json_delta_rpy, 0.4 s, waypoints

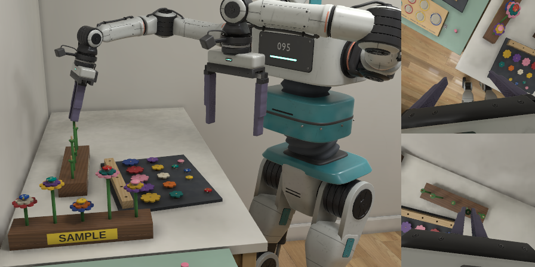R 571 -493 176, 25 -6 -97, -23 -97 0, 17. L 460 138 281, 0 0 -100, 17 -99 0, 128. Camera 1198 937 602, -60 -74 -30, -78 62 1

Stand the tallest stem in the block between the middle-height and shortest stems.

{"right": {"position": {"x": -0.1, "y": 0.4, "z": -13.2}, "rotation": {"roll": 0.0, "pitch": -0.1, "yaw": 0.0}, "grip": 0.08}, "left": {"position": {"x": 0.1, "y": 0.0, "z": 0.0}}}
